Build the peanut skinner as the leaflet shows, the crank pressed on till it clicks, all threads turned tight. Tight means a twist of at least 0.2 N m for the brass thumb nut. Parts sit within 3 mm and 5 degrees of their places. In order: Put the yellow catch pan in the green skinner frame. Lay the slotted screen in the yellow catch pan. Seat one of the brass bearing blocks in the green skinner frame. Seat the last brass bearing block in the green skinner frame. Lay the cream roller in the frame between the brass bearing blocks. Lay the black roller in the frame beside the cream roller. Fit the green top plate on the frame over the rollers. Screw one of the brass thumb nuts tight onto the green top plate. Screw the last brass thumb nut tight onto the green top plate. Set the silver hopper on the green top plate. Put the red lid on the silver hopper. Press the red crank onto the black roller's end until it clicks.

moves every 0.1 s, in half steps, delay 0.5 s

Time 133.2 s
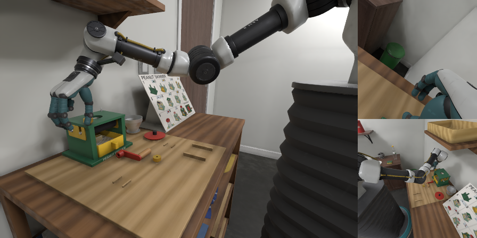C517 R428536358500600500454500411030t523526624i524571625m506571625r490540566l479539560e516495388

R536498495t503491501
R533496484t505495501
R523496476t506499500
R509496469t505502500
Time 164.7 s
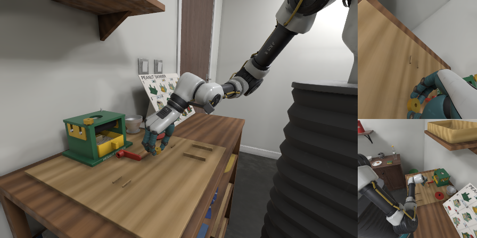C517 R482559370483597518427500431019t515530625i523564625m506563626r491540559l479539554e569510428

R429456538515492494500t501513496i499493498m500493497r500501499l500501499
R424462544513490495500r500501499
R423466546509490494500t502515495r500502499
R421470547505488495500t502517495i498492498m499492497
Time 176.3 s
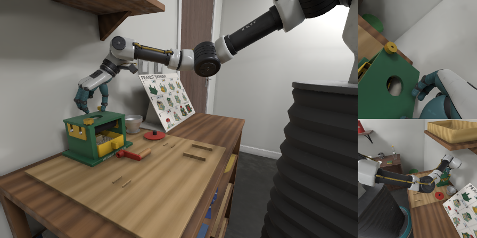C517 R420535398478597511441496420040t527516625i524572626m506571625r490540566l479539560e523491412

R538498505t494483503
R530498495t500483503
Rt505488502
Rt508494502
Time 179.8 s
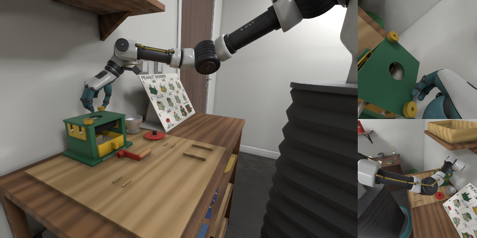C517 R422536405478597512441496419037t511519624i524572626m506571625r490540566l479539560e525488418

R508494492t501507499
R515494484t501507499
R514494474t501508499
R506494466t502508499
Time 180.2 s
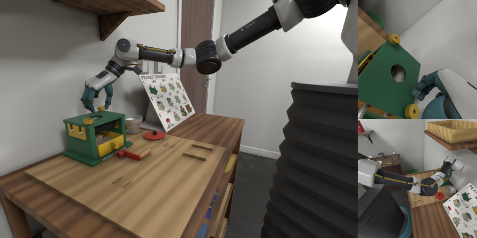C517 R422536404478597511441496419040t515516625i524572626m506571625r490540566l479539560e526489418

R490494467t501509499
R476496477t500510499
R469498493
R469498508t494507499
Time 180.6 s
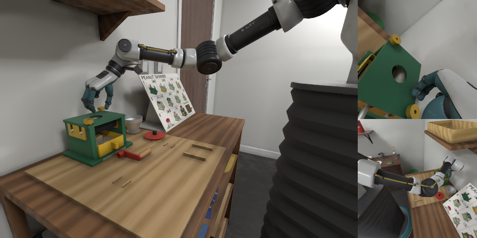C517 R423536403478597511441496419039t515518625i524572626m506571625r490540566l479539560e527489419

R476498520t492503499
R487498530t491498500
R502498534t493494501
R520496532t495491501
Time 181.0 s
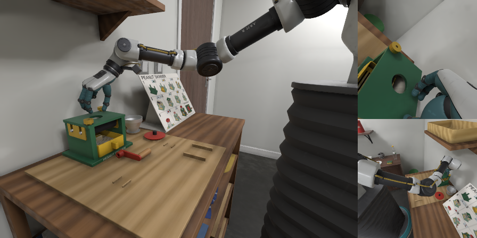C517 R422536398478597511441496419035t521522625i524572626m506571625r490540566l479539560e525491415

R532498521t498489502
R535496501t501489501
R533496485t504492501
R527494477t505496501
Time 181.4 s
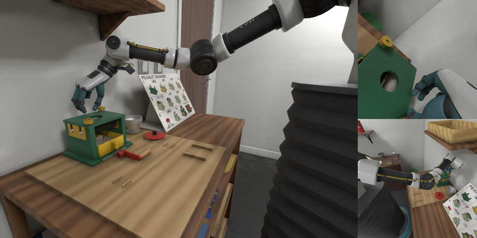C517 R417536400478597511441496419023t516533622i524572626m506571625r490540566l479539560e519489409

R517494471t506500501
R504494468t505503500
R501496469t503506500
R504496474t501507499
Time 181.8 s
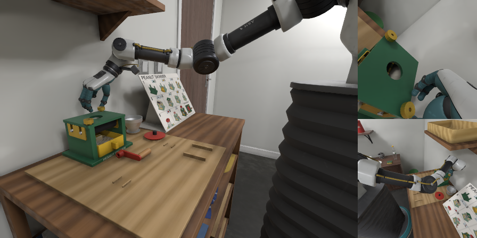C517 R421536405478597511441496419034t509522624i524572626m506571625r490540566l479539560e524488416

R511496495t500507499
R518498522t499503500
R514496540
R502496541
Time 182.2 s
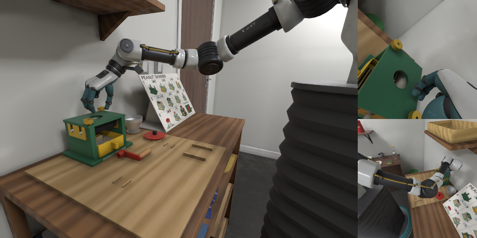C517 R424536400478597511441496419041t515515625i524572626m506571625r490540566l479539560e527490419

R494498532502490500500
R493498522507472496500
R499498511507468496500
hold
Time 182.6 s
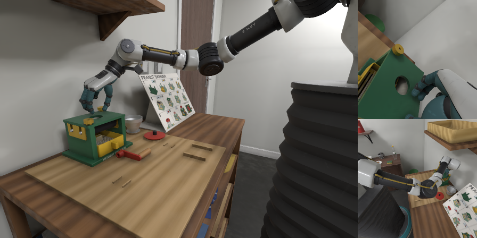C517 R425536399478597511441496419033t516523624i524572626m506571625r490540566l479539560e528489421

hold
hold
hold
R504496499
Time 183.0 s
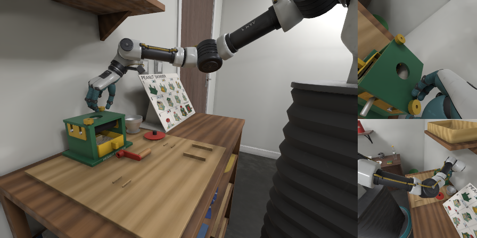C517 R425536406478597511448498415034t516523625i524572626m506571625r490540566l479539560e526487420

Rt499506500i500494500m500495500
hold
R504496499500502498500t500506500i500494500m500495500
R504496499502504500500t500505500i500494500m500495500
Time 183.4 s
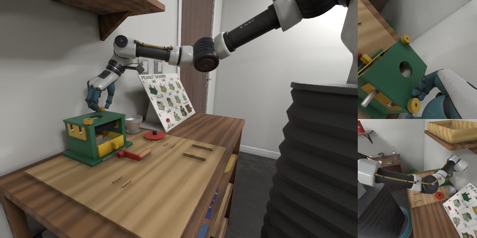C517 R424536407478597511455500411033t516523625i524571626m506571625r490540566l479539560e523486417

R504496499502504500500t500505500i500499500m500495500
R504496501500504500500t500503499i500498499m500499499
R504496501500504500500t501510497i499495498m500497498r500500498l500500498
R504496499500506500500t501515495i499491498m500493497r500500497
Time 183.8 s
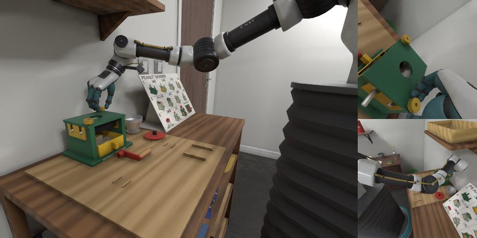C517 R424536407478597511455500411026t515527625i524567626m506568625r490540566l479539560e523486417

R504496499500522500500t502516494i498490497m500491496l500500497
R504496499502548500500t501514496m500492497r500500497l501500497
R503496497502566501500t501511497i499493498m499494498r500500497
R503496495500574502500t502512497i499492498m499493498l501501498
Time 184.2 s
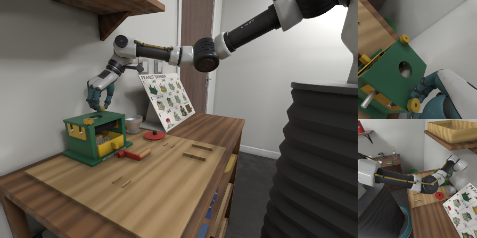C517 R424536407479597512453500412021t515530625i524566626m506565626r490540566l479539560e523486417

R501496496500576502500t502514496i499491498m499492498r500500497l500500498
R501496496500584500500t503516495i498490498m500491497l500500498
R499496496500596500500i498490497r499500497l500500498
R498498499502604501500l500501498
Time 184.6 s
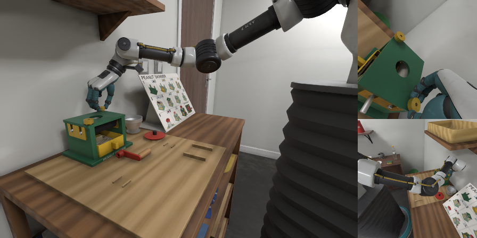C517 R424536407481597515439501421018t515532624i524565625m507565625r491540563l479539557e527488420

R498498499502606501500r500501498
R498496499502600500500
R498496500502590500500m500493497l500501499
R500496500502564500500r499501499
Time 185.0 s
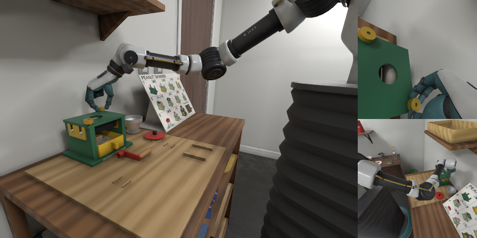C517 R425536406491597522407500463018t514532624i525564626m506565625r491540559l479540554e530495417

hold
R504496501502508500500
Rt503514496i498493498m500494498r500502499
Rt503512496i498494498m500495498
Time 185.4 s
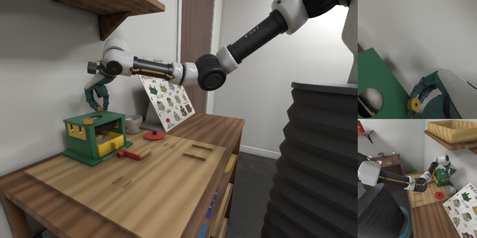C517 R424536406508597522406500533018t515531624i525564625m506564625r490541557l479540552e523501396

R504496499t502508498i499496499m500497499r500501500
R504494499500496500500t500503500i500498500m500499500r500499500
R504494499500488502500t500499500i500501500m500501500
R506496500500462502500t500497500i500503500m500503500r500499500
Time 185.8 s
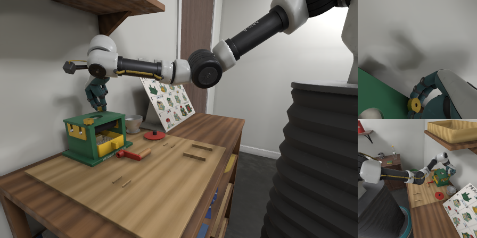C517 R424536406514597520419500558018t514531624i525564625m506564625r490542556l478541551e518498386

R506496500500434500500t500494500i500505500m500505500r500499501
R509496502500410500500t500492500i500507500m500507500r500499502l501498503
R508494500498398500500t500495500i500504500m500504500r500499506l500498505
R508494500498394500500r500499505l500498504
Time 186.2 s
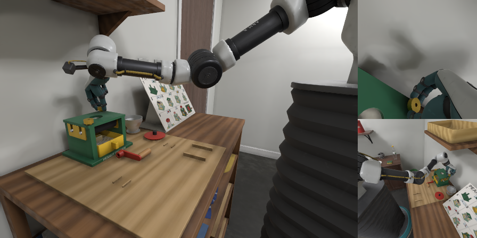C517 R424536406514597520419500558019t515530624i524565625m506565625r490543556l478541551e518498386

R506494500498396500500i499500500
R504494501498406500500r500500502l501500502
R506494499498418500500i500497500r500500502
R507494496498422499500i501495499r500500502
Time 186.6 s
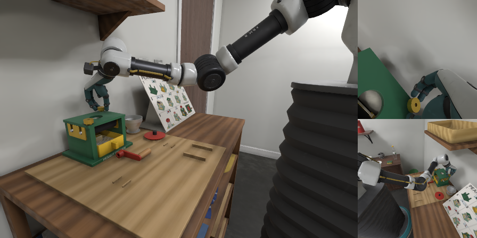C517 R424536406505597525402500521030t515524625i524570626m506570625r490541557l478541552e525502400

R509494494498424499500r500500502l500500502
R512494491498426499500i502493499r500500502
R515492486496448499500i503493499r500500502l500500502
R516494488498474499500i503494499
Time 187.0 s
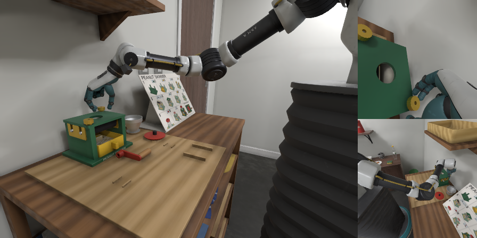C517 R424536407488597523412500453036t515522625i523575626m506572625r490540562l478539556e530494419

R508496500i502500500
Ri501502500
Ri500503501
hold
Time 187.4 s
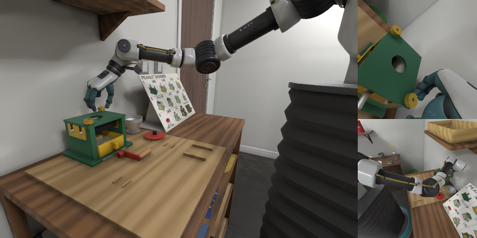C517 R423536409480596517440501420036t515522625i520575626m506572625r490540564l479539558e525487419

R503494497t500505500i500496500m500495500
R503494497500502500500t500506500i500495500
R503496497t500506500i500494500m500495500
R504496499500504500500t500505500i500499500m500495500
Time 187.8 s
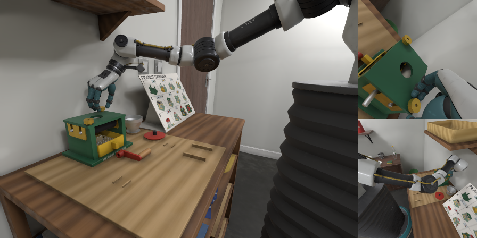C517 R425536407478597512455501411033t515522625i524569625m506572625r490540566l479539560e523486417

Rt500505500m500495500
R504496501500504500500t500502500m500499500
R504496499500504500500t500505498i499494499m500497498l500500499
R504496499500506500500t501510497i499491498m500494497r500500497l501500497
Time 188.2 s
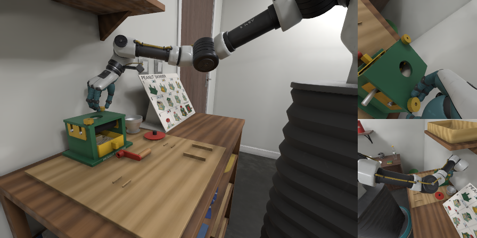C517 R424536407478597511455500411027t515526625i524567625m506568625r490540566l479539560e523486417

R504496499500508502500t501511496
R504496499500530500500t501511497m500494498r500500497
R504496499500556500500r500500497l501500497
R503496497500572500500r500500497
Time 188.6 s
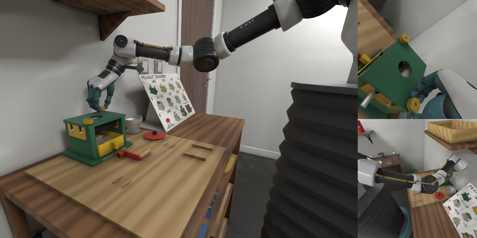C517 R424536407479597512453500412021t515530625i524567626m506565626r490540566l479539560e523486417

R503496497500574502500t502511497i498492498m499494498r500500497
R503496497500576502500t502513496m499493497r500500497l500500498
R501496498500584500500t503515496i498490498m499492497l500500498
R500496498500596500500t502510497i498492498m500494498r500501497l500501498
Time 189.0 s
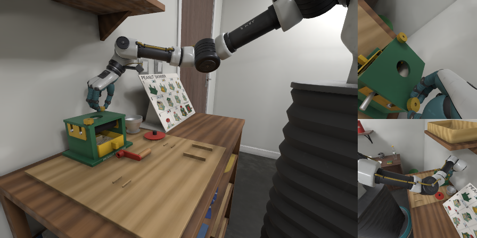C517 R424536407480597513445500417019t515531624i524565625m507564625r490540563l479539557e525487419

R500496498502602500500t503512496i498491497m500493497
R500496498502596500500t503514496i498490497m500493497l500501499
R501496498502572500500t504515495m500492497r499501499l500501499
R504496499502536500500
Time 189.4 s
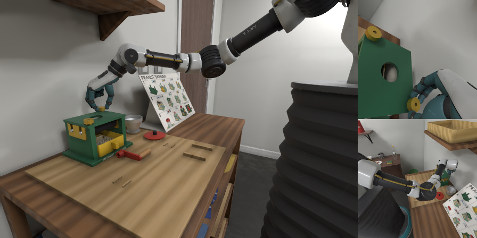C517 R425536407488597521411500454018t514531624i524565626m506564625r491540560l479539554e530493420

Rr499502499l500501499
R504496501502500500500
hold
hold
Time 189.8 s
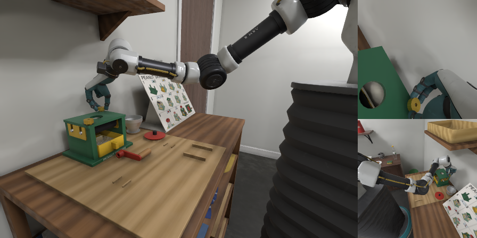C517 R424536406504597523402500518018t513531624i524564625m506564625r491541557l479540552e526502402

R504494501500510500500t505519494i498489496m500490496
R504494501500520500500t507529488i497484494m499485493l500500501
R504494499500528500500t507530487i497483494
R504494499502530500500t507530487m499485493
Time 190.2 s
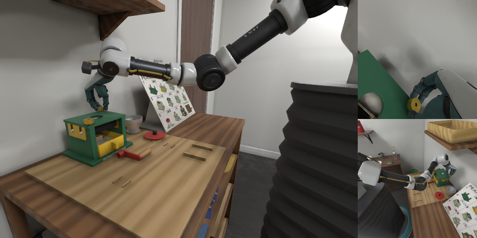C517 R424536406508597522406500534018t514531624i524564625m506564625r490542556l478541551e523502396

R504494499502530501500i497483494
R504494499500526502500l500500499
R504494499500514500500
hold
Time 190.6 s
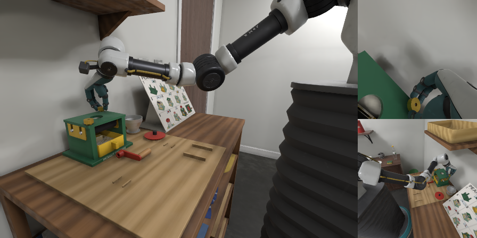C517 R424536406510597522408500540017t514532624i524564625m506564625r490543556l478542551e522501394

hold
R504494499500510500500
R504494499500520500500
R502494500500528500500
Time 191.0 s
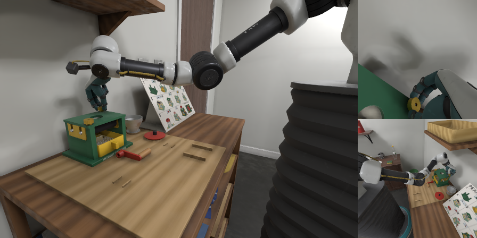C517 R424536406513597520418499557016t514532624i525563625m505564625r490543556l478542551e519500388

R502494500500530500500
R504494499500530500500
R504494499500526500500t509531487i496483494
hold
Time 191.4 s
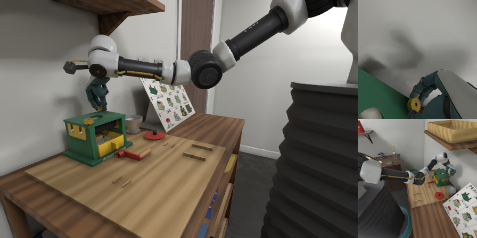C517 R424536406514597519420500560016t514532624i525563625m505563625r490543556l478542551e518499386

hold
Rt511531486
R506494500500502500500
hold
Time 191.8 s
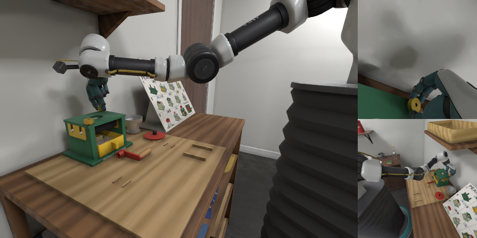C517 R424536406518597516433500574016t512532624i525563625m506564625r490543556l478542551e514494380

hold
R506494499500500500500t506516495i498491497m500492497
R506494500500494500500t499500500i500499500m500499500
R506494500500472500500t500498500i500502500m500502500
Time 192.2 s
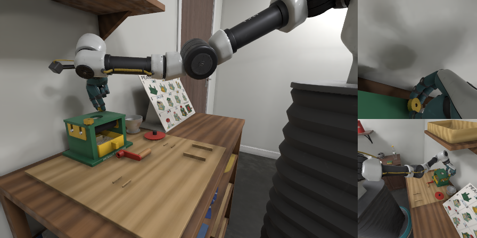C517 R424536406519597515438500578016t512532624i525562625m506564625r490543556l478542551e512491378

R508496500500446500500t500496500i500504500m500504500
R508496500500422500500t501492500i500508500m500508500r500499502l500499501
R508496500500406500500t502492500i499508500m500508500r501497503l501498505
R508494500500398500500t502495500i499505500m501503500r500498506l501499504
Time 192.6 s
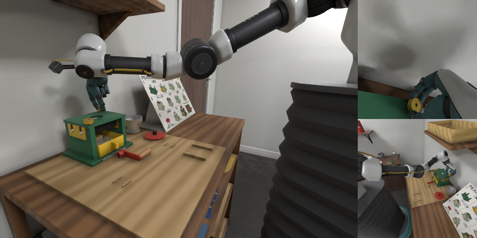C517 R424536406519597515438500578016t513532624i525563625m506564625r490543556l478542551e512491378

R508496500498396500500i499501500r500499504l501498504
R506494500498398500500i499499500r500500503l501499504
R506494500498398500500r500500502l501499504
R504494499499408502500r500500502l500501503
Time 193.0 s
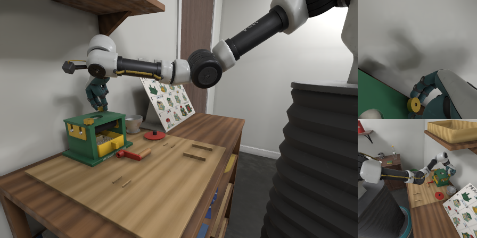C517 R424536406513597520416500554026t513527624i525567625m506568625r490542556l478541551e519500389

R502494501499416502500r500500502l500500502
R502496501498424500500r500500502
R502494501498426500500t501501500r500500502
R502496501498428500500
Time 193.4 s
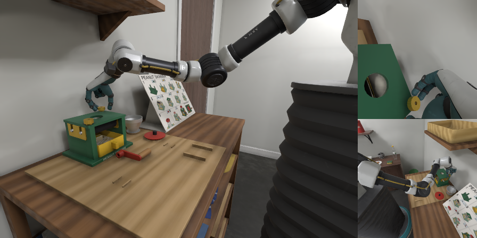C517 R425536407497597525401501486035t514522624i524572625m507572625r490540562l478539556e529499412

R502494500498448500500
hold
hold
hold
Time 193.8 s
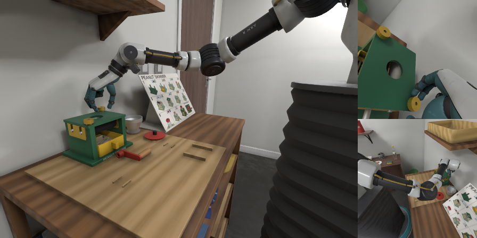C517 R425536407484597519426501433035t514522624i524571625m507571625r490540564l478539559e529490422

hold
hold
R504496499
hold
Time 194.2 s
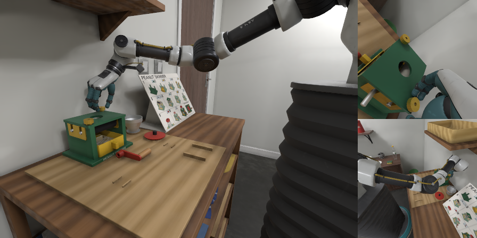C517 R424536407478597511454500411034t515522624i524571625m507571625r490540566l478539560e523486417

hold
R506496499t500504500i500495500m500495500
R506496499500502502500
R506496499500504502500i500495500m500495500
R504496499500504500500t500503500i500495500m500495500
R504496499500504500500t500503500i500500499m499500500
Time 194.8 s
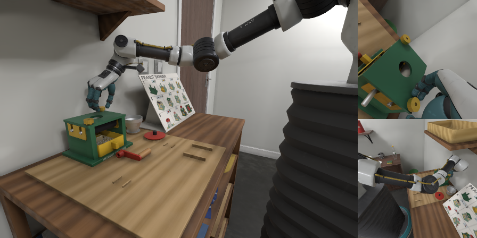C517 R424536407478597511454500411034t515522624i524571625m507571625r490540566l478539560e523486417

R504496499500504500500i500501500m500501500
R504496501500504500500t500503501i500501500
R504496499500510500500t500503500i500501500
R504496499502534500500t500504500
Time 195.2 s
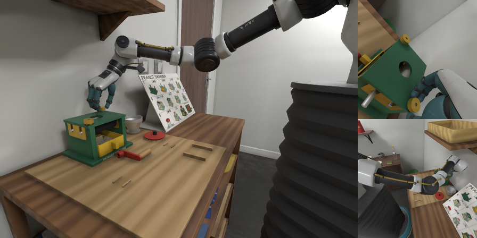C517 R425536407478597511453500412026t515526624i524567626m507567625r490540566l478539560e524486418

R503496497502558500500t500505500
R503496495500572500500
R502496493499576502500t499500500m500499500
R500496494500578502500t501506497i499496499m500495498r500500499l500501499
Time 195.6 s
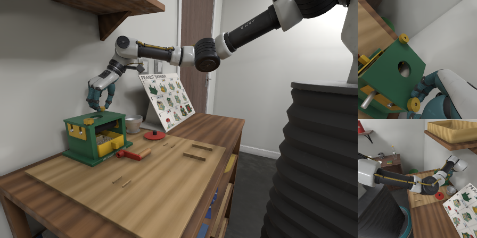C517 R425536407479597512450500413023t515529625i524568626m507568626r490540566l478539560e525486419

R499498494500586500500t502513495i499493498m499492497r500500497l501500497
R497498495500598500500t503517494i499491498m499490496
R499496494500600502500m499492497r500500497l501501497
R499494496502592501500t505516495m500493498r500500497l501501497
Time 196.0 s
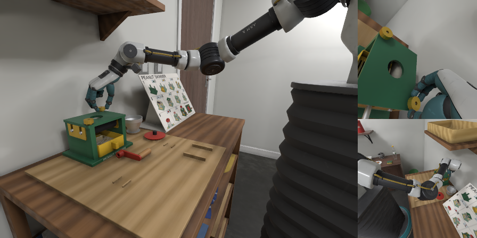C517 R425536407485597520420500439021t515532625i524569625m507568626r490540566l478539560e529490422

R499494496502564500500t507515495
R501494496502532500500t509515495m500495499r500500497l500500498
hold
Rt511516495r500501497l500500498
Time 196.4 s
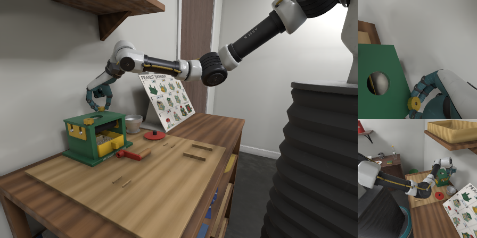C517 R425536407499597524400500497018t512534624i524567625m506566625r490540563l479539557e529499412

hold
R500494494498502499500t511520493i497488497m500495498l500501498
R500494494498510499500t512529486i497482494m500491495r499501499
R500494494500520500500t512530486m500490495
